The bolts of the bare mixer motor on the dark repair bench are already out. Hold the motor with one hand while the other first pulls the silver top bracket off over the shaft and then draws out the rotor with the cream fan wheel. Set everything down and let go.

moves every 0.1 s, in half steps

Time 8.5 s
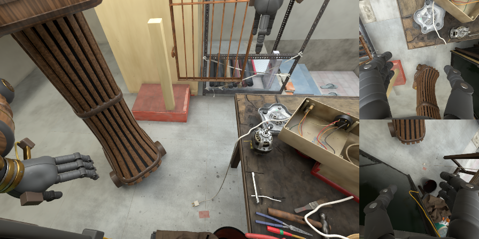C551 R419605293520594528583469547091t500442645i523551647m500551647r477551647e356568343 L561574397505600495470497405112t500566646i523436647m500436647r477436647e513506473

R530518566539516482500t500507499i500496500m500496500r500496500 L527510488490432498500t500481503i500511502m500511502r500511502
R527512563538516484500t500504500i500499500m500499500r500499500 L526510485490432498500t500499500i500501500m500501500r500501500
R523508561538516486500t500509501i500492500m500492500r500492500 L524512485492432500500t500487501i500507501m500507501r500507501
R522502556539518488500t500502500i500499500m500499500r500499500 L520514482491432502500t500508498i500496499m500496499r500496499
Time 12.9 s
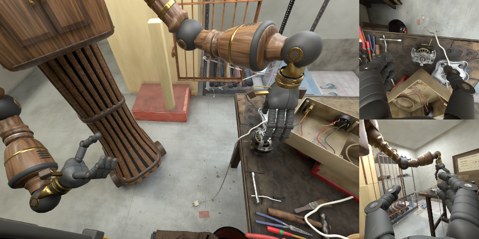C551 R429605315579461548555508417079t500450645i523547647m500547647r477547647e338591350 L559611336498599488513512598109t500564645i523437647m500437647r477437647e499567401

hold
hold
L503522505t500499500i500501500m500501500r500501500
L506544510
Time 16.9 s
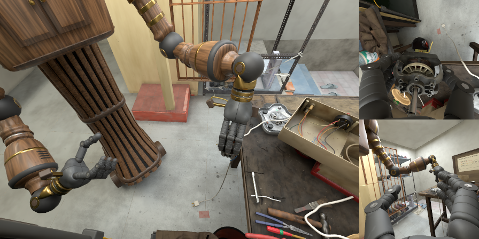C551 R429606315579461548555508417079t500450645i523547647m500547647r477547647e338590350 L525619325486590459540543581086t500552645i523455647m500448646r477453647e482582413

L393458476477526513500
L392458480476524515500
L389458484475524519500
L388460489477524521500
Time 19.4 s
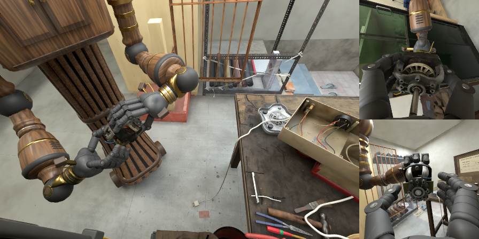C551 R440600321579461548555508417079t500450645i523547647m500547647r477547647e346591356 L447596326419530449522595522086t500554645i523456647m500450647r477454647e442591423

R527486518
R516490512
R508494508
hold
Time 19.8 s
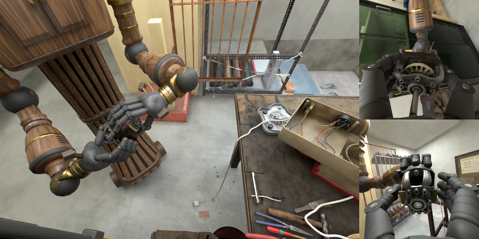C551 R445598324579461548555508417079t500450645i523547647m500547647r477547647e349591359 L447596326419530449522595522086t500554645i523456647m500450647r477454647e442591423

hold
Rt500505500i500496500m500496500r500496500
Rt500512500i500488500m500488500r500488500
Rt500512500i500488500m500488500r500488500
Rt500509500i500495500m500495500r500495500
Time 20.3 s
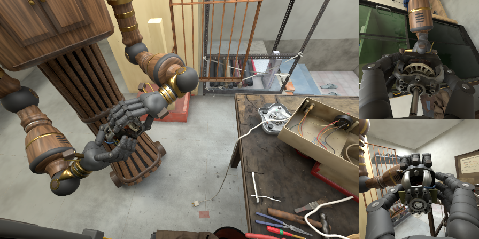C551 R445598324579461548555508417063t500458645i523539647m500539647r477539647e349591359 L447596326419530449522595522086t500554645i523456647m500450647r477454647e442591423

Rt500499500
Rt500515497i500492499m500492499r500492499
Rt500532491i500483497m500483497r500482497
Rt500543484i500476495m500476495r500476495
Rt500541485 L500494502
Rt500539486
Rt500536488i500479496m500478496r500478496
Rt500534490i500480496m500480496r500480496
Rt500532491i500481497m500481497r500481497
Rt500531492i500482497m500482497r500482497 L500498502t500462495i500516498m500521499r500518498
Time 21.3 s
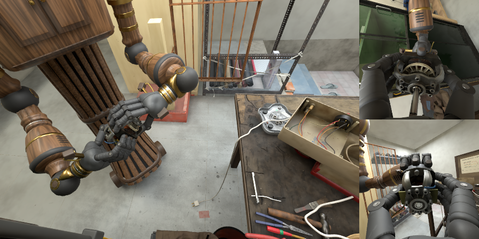C551 R445598324579461548555508417058t500461644i523537646m500537646r477537647e349591359 L447596326419530449522595522086t500554645i523456647m500450647r477455647e442591423

Rt500530492 Lt500487500i500506500m500507500r500506500
Lt500501500i500499500m500499500r500499500
Ri500483497 Lt500501500i500498500m500498500r500498500
Lt500501500i500496500m500496500r500496500
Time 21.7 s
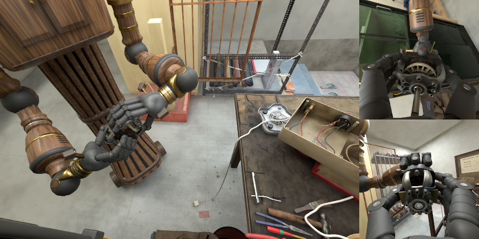C551 R445599324579462548555508417058t500461644i523537646m500537647r477537647e349591359 L447596326419530449522595522091t500559644i523456647m500449647r477454647e442591423

Lt500501500i500495500m500495500r500495500
Lt500507500i500485500m500488500r500487500
Lm500492500r500488500
Lt500505501m500496500
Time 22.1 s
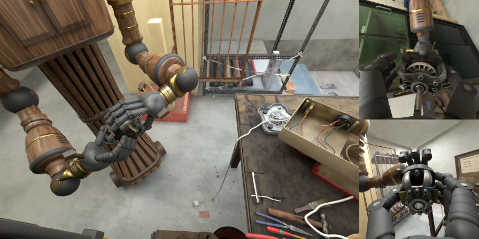C551 R445599324579462548555508417058t500461644i523537646m500537646r477537647e349591359 L447596326419530449522595522107t500564644i523443647m500439647r477443647e442591423

Lt500500501
Lt500498501
hold
hold
L498500502t500499500
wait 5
L498498502
hold
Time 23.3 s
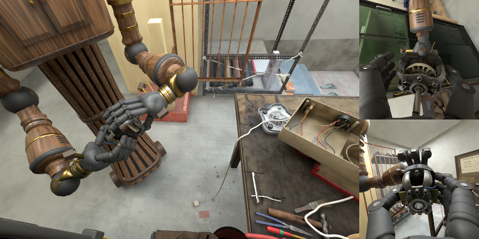C551 R445599324579462548555508417058t500461644i523537646m500537646r477537647e349591359 L447596326419530449522595522106t500563645i523440647m500439647r477440647e442591423

hold
L500498502
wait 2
L505498503497502495500
L511496505496504491500
L517496506492504488500
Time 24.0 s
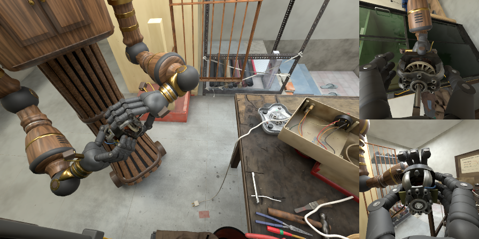C551 R445599324579462548555508417058t500461644i523537646m500537646r477537647e349591359 L448596327419532450525595520106t500563645i523440647m500439647r477440647e444591423

L521494505491504486500
L520494504493504486500
L515496505496504489500
L507498504497504493500
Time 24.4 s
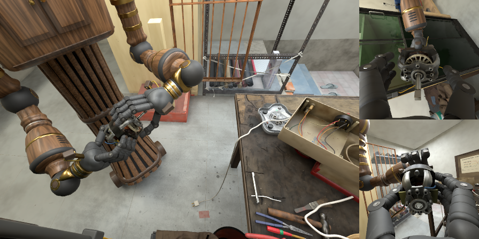C551 R445599324579462548555508417058t500461644i523537646m500537646r477537647e349591359 L453595328421537451535593515106t500563645i523440647m500439647r477440647e448591424

hold
hold
Lt500496500i500503500m500503500r500503500
Lt500488500i500511500m500511500r500511500
Li500511500m500511500
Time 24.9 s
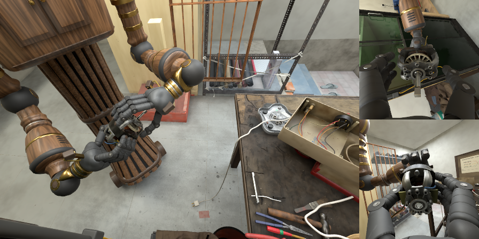C551 R445599324579462548555508417058t500461644i523537646m500537646r477537647e349591359 L453595328421538451536592514098t500559645i523444647m500443647r477443647e449591423

Lt500491500i500511500m500511500r500511500
Lt500494500i500511500m500511500r500511500
Lt500495500i500499500m500504500r500504500
Lt500494500i500498500m500505500r500504500
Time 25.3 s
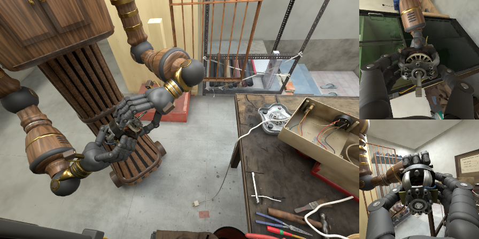C551 R445599324579462548555508417058t500461644i523537646m500537646r477537647e349591359 L453595328421538451536592514078t500550645i523452647m500454647r477456647e449591423

Lt500503500i500500499m500500499r500500499
Lt500487500i500510499m500510499r500509499
Lt500470496i500520499m500519498r500518498
Lt500456489i500525498m500526497r500524497
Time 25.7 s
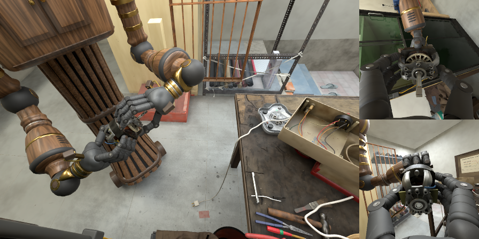C551 R445599324579462548555508417058t500461644i523537646m500537646r477537647e349591359 L453595328421538451536592514076t500548645i523454646m500454646r477458646e449591423

Lr500522497
Lt500455487i500528496m500531495r500525495
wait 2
L502498502t500457488i500527496m500531495
L505496505
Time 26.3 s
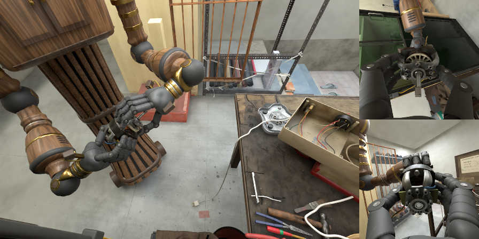C551 R445599324579462548555508417058t500461644i523537646m500537647r477537647e349591359 L453595328421538451536592514075t500547645i523454647m500454647r477459646e449591423

L508494508t500458489m500530495r500524496
L514492511
L518492512
L519492515
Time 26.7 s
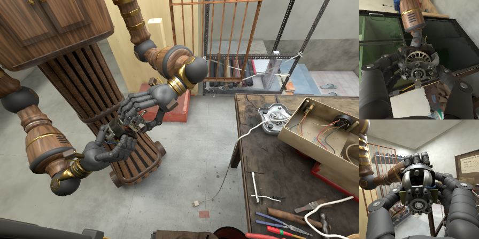C551 R445599324579462548555508417058t500461644i523537647m500537647r477537647e349591359 L456594330421538451536592514075t500547645i523454647m500454647r477459646e452591425

R498496500 L518496512
L516494512
L510492508
L503490505
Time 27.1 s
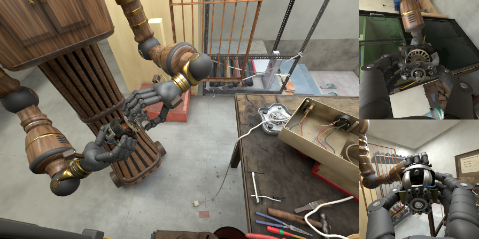C551 R445599324579462548555508417058t500461644i523537647m500537647r477537647e349591359 L459593331421538451536592514074t500547645i523454647m500454647r477459647e456590428

L500490502
L500488502
L502490502
L503492503
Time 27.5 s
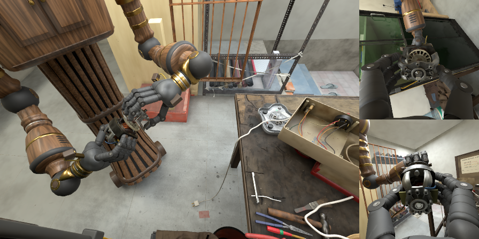C551 R445598324578461548555507417058t500461644i523537647m500537647r477537647e350591359 L459591331421538451536592514074t500547645i523454647m500454647r477459647e456590428

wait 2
Rt500529493
hold
L500498502
L510494508
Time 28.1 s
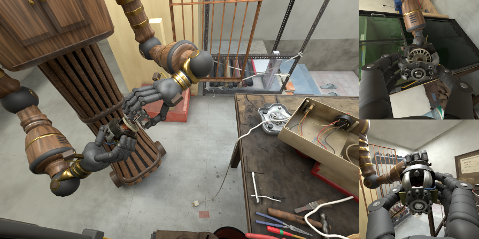C551 R445599324579461548555508417058t500461644i523537646m500537647r477537647e349591359 L459591331421538451536592514075t500547645i523454647m500454647r477459647e457590428

L525492518
L541486528500498498500
L556484533503498497500
L572490528507494489500
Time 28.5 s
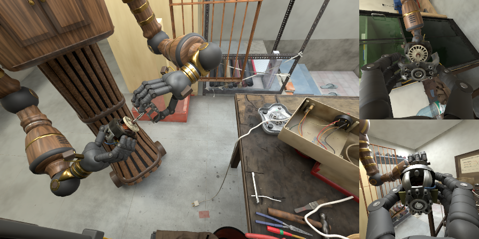C551 R445599324579461548555508417058t500461644i523537646m500537647r477537647e349591359 L468589337422539451537592515075t500547645i523454647m500454647r477459647e468587435

L585504523510490482500
L595520517516486473500
L601534514522482464500
L605542517525478462500
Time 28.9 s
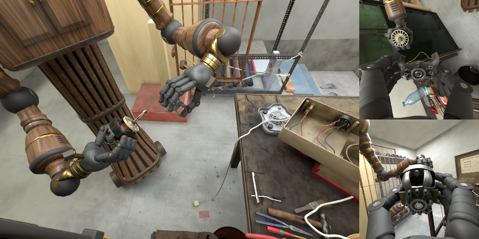C551 R445599324579462548555508417058t500461644i523537646m500537647r477537647e349591359 L489593340437559450552580530075t500547645i523454647m500454647r477459647e483580441

L607546524526476465500
L606546530528476467500
L604548538529476470500
L603550545529476472500
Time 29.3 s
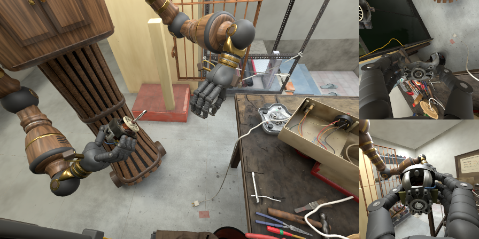C551 R445599324579462548555508417058t500461644i523537646m500537647r477537647e349591359 L514604347463582456561557555075t500547645i523454647m500454647r477459647e490575443

L600550549528474475500
L595552554528474477500
L593554560527474479500
L590554563528472484500
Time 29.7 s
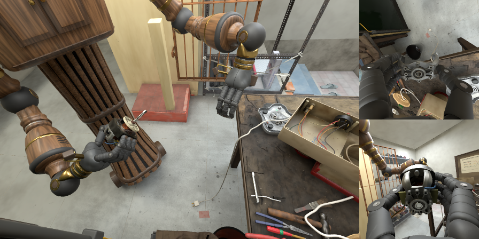C551 R445599324579462548555508417058t500461644i523537646m500537647r477537647e349591359 L536616359485594469556534576075t500547645i523454647m500454647r477459647e494572445

L588554567528472486500
L585556568529472490500
L581556569528470492500
L570560565524472493500
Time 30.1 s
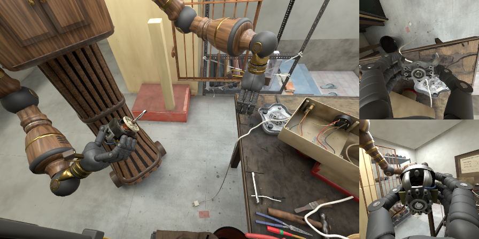C551 R445599324579462548555508417058t500461644i523537646m500537647r477537647e349591359 L556629374497599488540512591075t500547645i523454647m500454647r477459647e497571442

L556562553520478494500
L535564536515484497500
L518562520508490500500
L506556510504496499500
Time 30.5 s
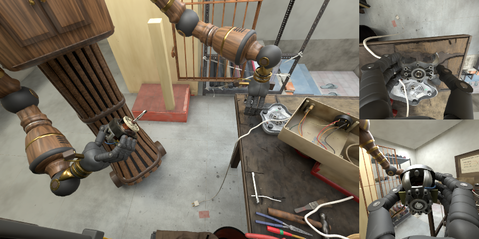C551 R445599324579462548555508417058t500461644i523537646m500537647r477537647e349591359 L565643383500600499528501596075t500547645i523454647m500454647r477459647e498571435

L500546502
L498530500
L498516502
L498506502
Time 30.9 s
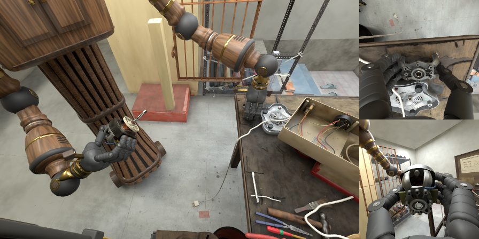C551 R445599324579462548555508417058t500461644i523537646m500537647r477537647e349591359 L565650383500600500528500596075t500547645i523454647m500454647r477459647e497572431

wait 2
Lt500468494i500520498m500522497r500518498
Lt500489500i500507500m500508500r500506500
Lt500501500i500499500m500499500r500499500
Lt500502500i500498500m500497500r500498500
Lt500503500i500497500m500496500r500497500
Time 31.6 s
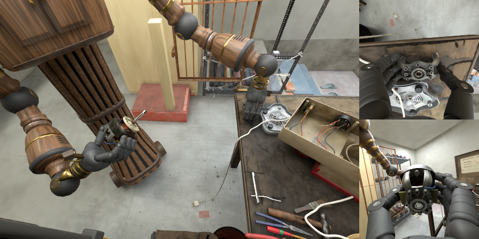C551 R445599324579461548555508417058t500461644i523537646m500537647r477537647e349591359 L565650383500600500528500596078t500549645i523452647m500454647r477457647e497573432

Lt500503500i500496500m500494500r500496500
Lt500510500i500489500m500486500r500485500
Lt500508500i500489500m500485500r500484500
Li500494500m500486499r500489499
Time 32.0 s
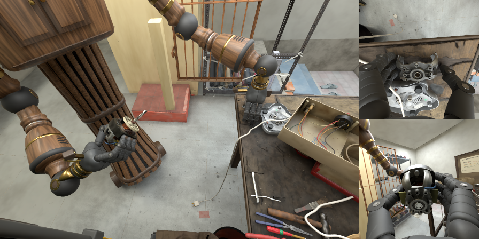C551 R445599324579462548555508417058t500461644i523537646m500537647r477537647e349591359 L565650383500600500528500596098t500557645i523441647m500441647r477442647e497573432

L498500500i500500499m500498500r500498500
Li500502500m500503500r500502500
Lm500505500
hold
hold
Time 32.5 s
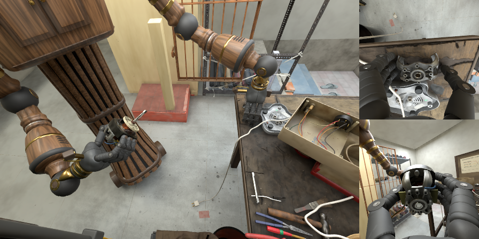C551 R445599324579462548555508417058t500461644i523537646m500537647r477537647e349591359 L565651383500600500528500596098t500558645i523443647m500442646r477443647e497573431

L500480502
L498458500
L491440494496502499500
L481430485494506501500t500497500i500504500m500505500r500504500
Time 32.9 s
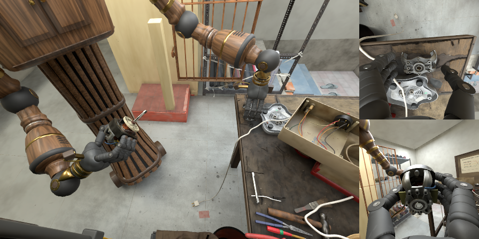C551 R445599324579462548555508417058t500461644i523537646m500537647r477537647e349591359 L565643382501600499528501596097t500558645i523443647m500443646r477443647e497572435

L466426470487512503500t500490500i500512500m500512500r500512500
L449428452481518504500t500490500
L431430440474524507500t500491500i500505500m500505500r500505500
L417432430471526510500t500502500
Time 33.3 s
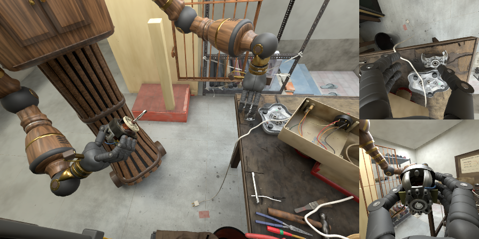C551 R445599324579461548555508417058t500461644i523537646m500537647r477537647e349591359 L554627372497599485540514590078t500550645i523453647m500453646r477453647e497571443

L411434431470526514500t500494500i500506500m500506500r500506500
L406436434470526516500t500502500i500502500m500502500r500502500
L403438439469524520500t500498500
L400438443470524522500t500483499i500508500m500508500r500508500
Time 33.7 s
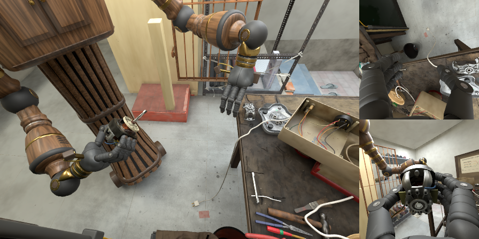C551 R445599324579461548555508417058t500461644i523537646m500537647r477537647e349591359 L533613357482592466553538576075t500549645i523456647m500456646r477456647e495571446

L399438449470524526500t500498500i500499500m500499500r500499500
L395440454471524530500i500498500
L390442459472522533500
L388444467471522537500
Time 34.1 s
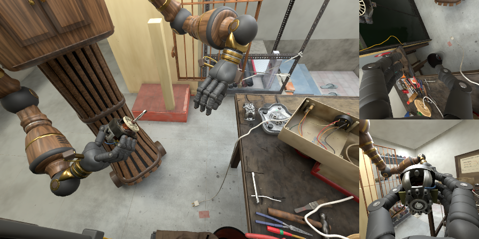C551 R445599324579462548555508417058t500461644i523537646m500537647r477537647e349591359 L509600347457577454554563555072t500545645i523456647m500456646r477456647e491574446

L386446479472522541500
L386448487474520543500
L390456490477518540500
L396470489482516535500
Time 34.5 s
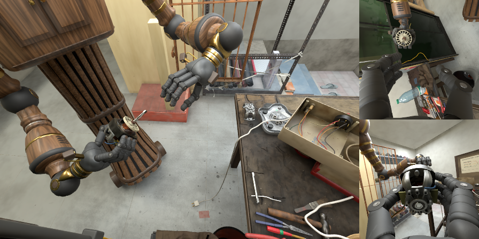C551 R445599324579462548555508417058t500461644i523537646m500537647r477537647e349591359 L484588343430551450539586534073t500547645i523455647m500455646r477455647e483579445

L410488482488512526500
L424504475492506517500
L440512474
L458514478
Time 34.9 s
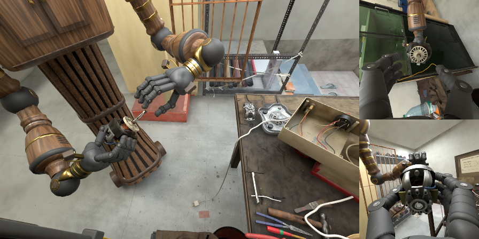C551 R445599324579461548555508417058t500461644i523537646m500537647r477537647e349591359 L467588338422538451528592526073t500547645i523455647m500455646r477455647e468586437

L478510489
hold
hold
hold
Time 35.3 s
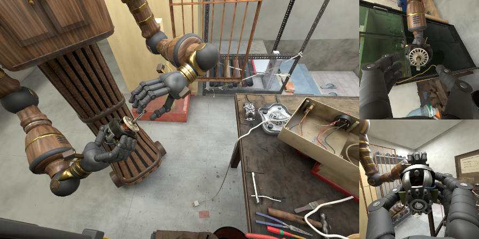C551 R445599324579462548555508417058t500461644i523537646m500537647r477537647e349591359 L464589336422538451528592526073t500547645i523455647m500455646r477455647e464588435

L498498500
L489502495
L478508489
L471514483502502500500
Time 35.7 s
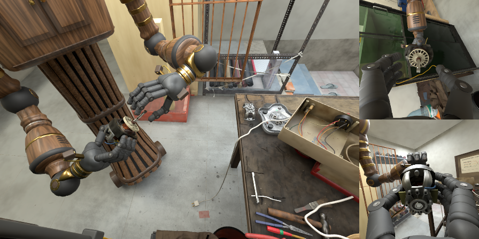C551 R445599324579462548555508417058t500461644i523537646m500537647r477537647e349591359 L462590335422538451528592526073t500547645i523455647m500455646r477455647e461589433

L467514480
L467514480
L470514485
L478508489
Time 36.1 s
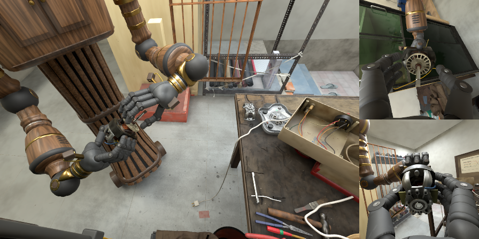C551 R445599324579461548555508417058t500461644i523537646m500537647r477537647e349591359 L455594331421538452528592527073t500547645i523455647m500455646r477455647e452591427

L485504495
L492502498
hold
hold
Lt500496500i500504500m500504500r500504500
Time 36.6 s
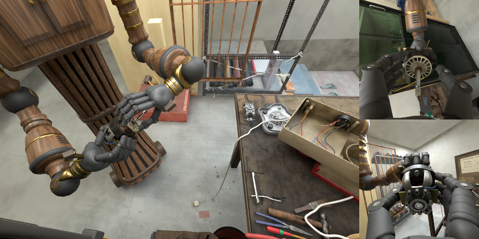C551 R445599324579462548555508417058t500461644i523537646m500537647r477537647e349591359 L453594330421538452528592527073t500547645i523455647m500455646r477455647e449591425

Lt500488500i500512500m500512500r500512500
Li500512500m500512500
Lt500489500i500512500m500512500r500512500
Lt500488500i500512500m500503500r500512500
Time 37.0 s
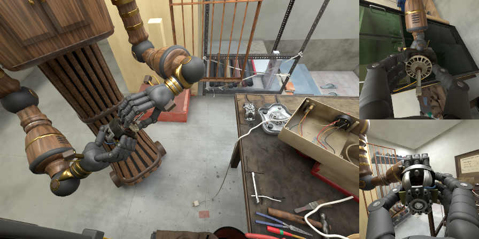C551 R445599324579462548555508417058t500461644i523537646m500537647r477537647e349591359 L453594330421538452528592527054t500537645i523467647m500465647r477466647e450591425

Lt500493498i500503499m500504499r500503499
Lt500478493i500508497m500513497r500508497
Lt500464485i500515495m500523494r500516495
Lt500461482i500518495m500527493r500520494
